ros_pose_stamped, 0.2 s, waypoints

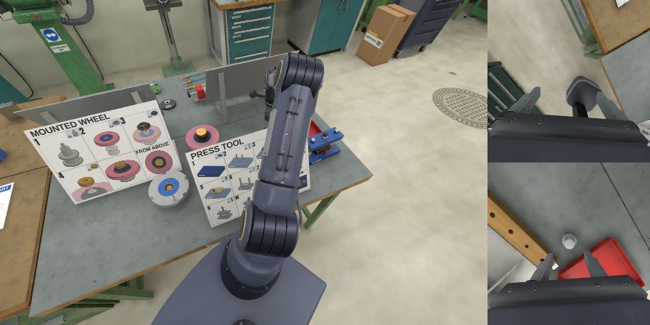R 340 -660 87, 0 0 -100, 43 -90 0, 60. L 360 479 327, 0 0 -100, 42 -91 0, 110. Base. Head -52 55. Camera 17 -58 739, 36 -45 -82, -78 -62 0
right_pose: {position: {x: 0.3397, y: -0.6599, z: 0.0869}, orientation: {x: 0.976, y: 0.220, z: -0.002, w: 0.000}}
right_gripper: {position: 0.0599}
left_pose: {position: {x: 0.3601, y: 0.4787, z: 0.3270}, orientation: {x: -0.976, y: -0.217, z: -0.001, w: 0.000}}
left_gripper: {position: 0.1100}
base: {forward: 0.0000, left: 0.0000, turn_left: 0.000}
head: {pan: -0.902, tilt: 0.954}

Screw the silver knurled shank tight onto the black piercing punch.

right_pose: {position: {x: 0.3511, y: -0.6577, z: 0.0807}, orientation: {x: 0.976, y: 0.220, z: 0.000, w: 0.000}}
left_pose: {position: {x: 0.3597, y: 0.4787, z: 0.3271}, orientation: {x: -0.976, y: -0.217, z: -0.001, w: 0.000}}
